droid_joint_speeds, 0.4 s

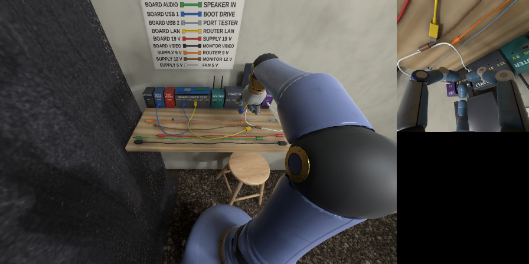R joints 16 1 10 95 -9 52 -23, 555 -86 98, 52 -18 -84, 82 38 43, 17, tips 0 -17 132, 14 8 132, -15 8 133. Torso joints 261. Base. Head 0 44. Camera 22 151 440, 72 0 -69, 0 -100 0

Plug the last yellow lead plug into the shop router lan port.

[-0.08, -0.11, 0.06, 0.10, -0.25, 0.14, -0.95, 0.88, 0.000, 0.000, 0.000, 0.000, 0.000, 0.000, 0.000, 0.000, 0.000, 0.000, 0.000, 0.000, 0.000, 0.00, 0.00]
